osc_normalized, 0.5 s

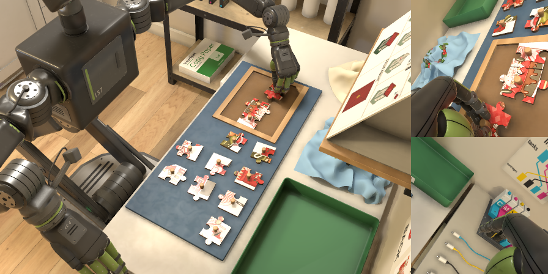R 441 -448 227, 0 0 -100, 100 0 0, 96, tips 15 -12 123, 21 106 124, 4 106 125, -13 107 122, -28 104 102. L 490 346 45, 0 0 -100, -77 64 0, 6, tips 15 -35 124, 24 -55 126, 6 -56 125, -10 -40 64, -21 -40 58. Base. Camera 792 -642 1010, -32 55 -77, 86 50 0

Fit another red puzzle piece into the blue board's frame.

[0.000, 0.000, 0.000, 0.000, 0.000, 0.000, -1.00, 0.000, 0.000, 0.000, 0.000, 0.000, 0.000, 0.000, 0.000, 0.000, 0.000, 0.000, 0.000, 0.000, 0.000, 0.000, 0.002, -0.001, 0.067, 0.000, 0.000, 0.000, 1.00, 0.000, 0.000, 0.000, 0.000, 0.000, 0.000, 0.000, 0.000, 0.000, 0.000, 0.000, 0.000, 0.000, 0.000, 0.000, 0.000, 0.000, 0.000]
